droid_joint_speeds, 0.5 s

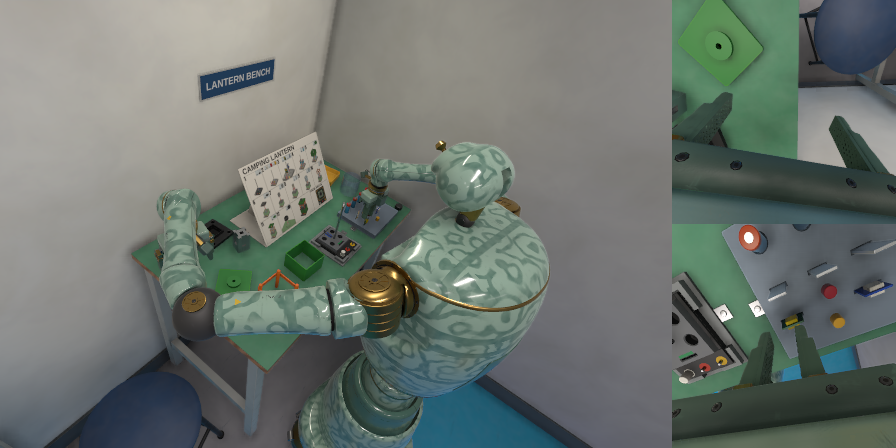R joints 75 51 -81 103 106 -102 79, 471 -257 79, -1 1 -100, 7 -100 -1, 26. L joints 79 60 -71 83 117 -111 57, 522 417 146, 0 -1 -100, 0 100 -1, 110. Torso joints 323. Base. Camera -92 611 923, 46 -57 -67, -63 -75 20

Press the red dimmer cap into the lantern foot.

[-0.08, 0.05, 0.08, -0.37, -0.04, 0.12, -0.36, 0.77, 0.00, 0.00, 0.00, 0.00, 0.00, 0.00, 0.00, 0.00, 0.000, 0.000, 0.000, 0.000]
